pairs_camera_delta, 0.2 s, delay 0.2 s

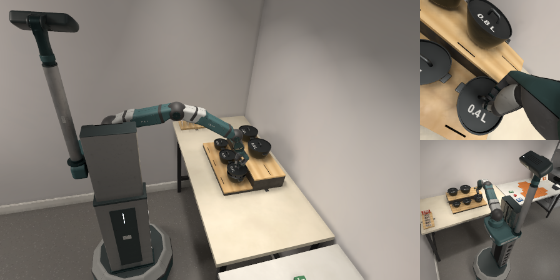R 166 161 1575, -38 81 45, 91 23 35, 0, tips 15 41 124, 16 57 125, 7 44 64. Base. Camera 1151, 7 -82 -57

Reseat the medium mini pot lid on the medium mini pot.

position x=+1 y=-5 z=-3 rotation rx=-0.1 ry=-0.3 rz=-0.7 grip=+1 thumb thumb_x=+1 thumb_y=+9 thumb_z=-4 index index_x=+2 index_y=-10 index_z=-3 middle middle_x=+0 middle_y=+1 middle_z=-1 | base forward=+0 left=+0 turn_left=+0.0
